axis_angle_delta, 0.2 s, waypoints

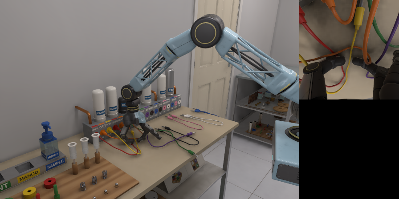R 802 69 806, -7 2 -100, -67 -75 3, 18, tips 0 -22 158, 30 124 157, 0 19 160, -30 125 157. Base. Camera 244 987 1415, 43 -84 -33, -89 -46 0

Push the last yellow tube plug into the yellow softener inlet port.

position: -0.2 -0.1 -0.4; rotation: -0.19 0.21 0.96 0.8; gripper: 1.3; thumb: 0.0 -0.3 0.0; index: 0.0 0.0 0.1; middle: 0.0 -0.8 0.0; ring: 0.0 0.0 0.1
base: 0.0 0.0 0.0
